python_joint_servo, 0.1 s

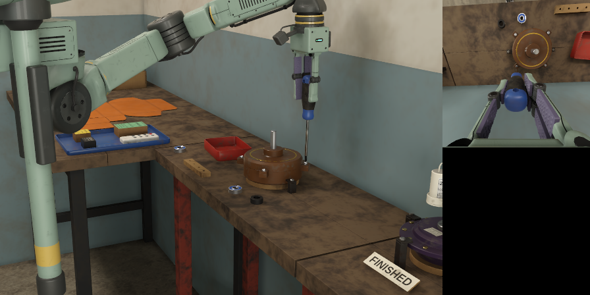R joints -9 107 73 79 76 108 129, 691 -299 1022, 1 -2 -100, 41 91 -2, 31. Torso joints 604. Base. Camera -400 -1068 1282, 69 66 -28, 69 -72 0
arm.servo_j([-0.163, 1.870, 1.267, 1.381, 1.326, 1.888, 2.255])
arm.gripper.move(0.031)
torso.move(0.604)
base.move(0.000, 0.000, 0.000)

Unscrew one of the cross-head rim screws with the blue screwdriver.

arm.servo_j([-0.167, 1.877, 1.286, 1.391, 1.318, 1.870, 2.061])
arm.gripper.move(0.022)
